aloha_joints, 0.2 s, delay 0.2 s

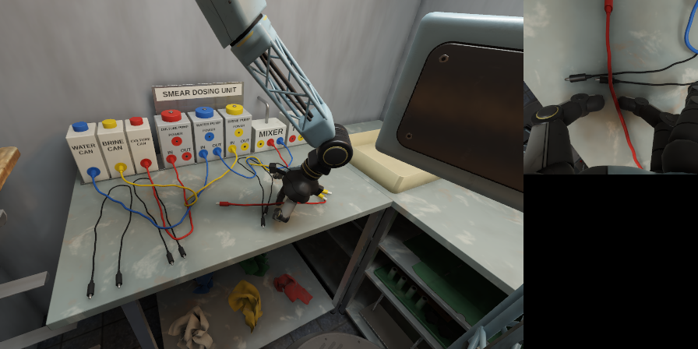R joints -20 87 -28 128 -30 -66 95, 484 -53 820, 38 17 -91, 61 -78 12, 19, tips 0 -22 158, 30 124 157, 0 20 160, -30 122 159. Torso joints 801. Camera 119 391 1332, 59 -58 -56, -67 -74 7
[-0.347, 1.525, -0.484, 2.239, -0.519, -1.158, 1.654, 0.12, 0.000, -0.022, 0.158, 0.030, 0.124, 0.157, 0.000, 0.020, 0.160, -0.030, 0.122, 0.159, 0.801]

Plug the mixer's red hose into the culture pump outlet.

[-0.349, 1.501, -0.486, 2.257, -0.527, -1.157, 1.654, 0.12, 0.000, -0.022, 0.158, 0.030, 0.125, 0.157, 0.000, 0.021, 0.160, -0.030, 0.126, 0.156, 0.802]
